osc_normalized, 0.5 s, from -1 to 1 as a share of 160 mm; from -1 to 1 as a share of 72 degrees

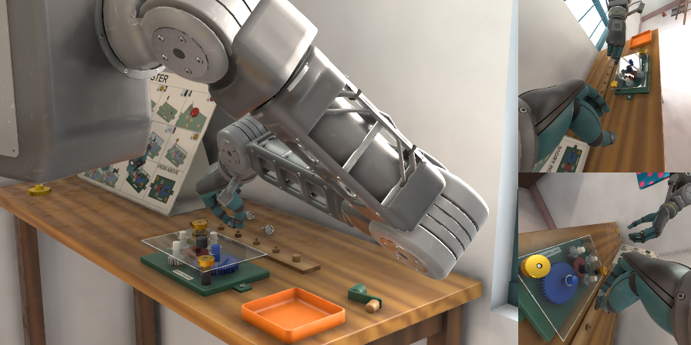R 456 29 885, 55 1 -83, 8 99 7, 5, tips 17 33 124, 16 60 126, 7 45 63, -10 43 56. L 471 299 942, 0 0 -100, -34 94 0, 38, tips 15 -20 124, 24 -73 125, 6 -73 125, -10 -41 66. Base. Camera -546 -700 1278, 80 54 -24, 56 -83 -1

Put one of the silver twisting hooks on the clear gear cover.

[-0.092, 0.337, 0.045, -0.038, -0.282, 0.043, 1.00, 0.000, 0.000, 0.000, 0.000, 0.000, 0.000, 0.000, 0.000, 0.000, 0.000, 0.000, 0.000, 0.000, 0.000, 0.000, 0.000, 0.000, 0.000, 0.22, 0.000, 0.000, 0.000, 0.000, 0.000, 0.000, 0.000, 0.000, 0.000, 0.000, 0.000, 0.000, 0.000, 0.000, 0.000]
